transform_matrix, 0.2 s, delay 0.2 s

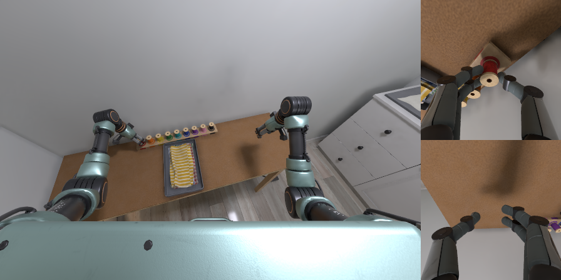R 543 -272 170, 24 8 -97, -29 96 1, 37, tips 0 -28 145, 12 27 147, -12 27 146. L 579 410 56, 18 -14 -97, 60 80 0, 22, tips 0 19 145, 12 -21 147, -12 -19 147. Base. Head 0 56. Camera 125 0 732, 56 0 -83, 0 -100 0
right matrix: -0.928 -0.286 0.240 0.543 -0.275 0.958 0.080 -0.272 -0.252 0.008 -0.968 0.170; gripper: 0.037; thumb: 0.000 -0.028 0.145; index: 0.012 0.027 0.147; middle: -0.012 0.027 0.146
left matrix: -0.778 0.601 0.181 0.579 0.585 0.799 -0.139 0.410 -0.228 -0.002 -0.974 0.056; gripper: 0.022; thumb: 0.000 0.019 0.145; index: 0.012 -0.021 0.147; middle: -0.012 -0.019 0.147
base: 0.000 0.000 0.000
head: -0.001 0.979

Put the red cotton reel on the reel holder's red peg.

right matrix: -0.928 -0.286 0.239 0.543 -0.275 0.958 0.080 -0.272 -0.252 0.009 -0.968 0.170
left matrix: -0.778 0.602 0.181 0.579 0.585 0.799 -0.139 0.410 -0.228 -0.002 -0.974 0.056; gripper: 0.026; thumb: 0.000 0.021 0.146; index: 0.012 -0.023 0.147; middle: -0.012 -0.021 0.147
base: 0.000 0.000 -0.001
